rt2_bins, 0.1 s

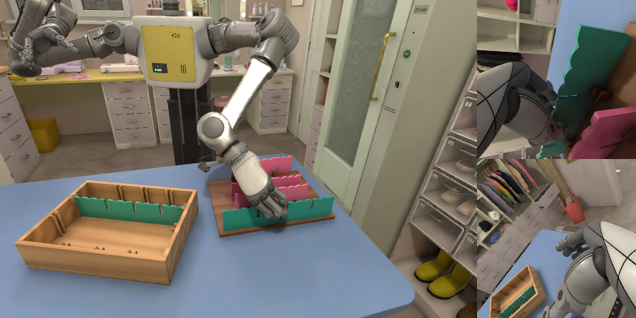R 489 -212 345, 50 75 -42, 76 -62 -20, 104, tips 9 -10 133, 25 112 135, 7 113 135, -11 113 131. L 736 474 58, -24 64 -73, -94 -35 1, 14, tips 16 -35 134, 25 -66 136, 7 -66 135, -11 -43 71. Base. Camera 1222 444 454, -87 -12 -49, -14 99 1

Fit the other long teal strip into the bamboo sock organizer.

0 128 128 128 128 128 128 0 128 128 128 128 128 128 128 128 128 128 128 128 128 128 128 128 128 128 223 129 126 128 128 130 128 128 129 128 128 128 128 128 128 128
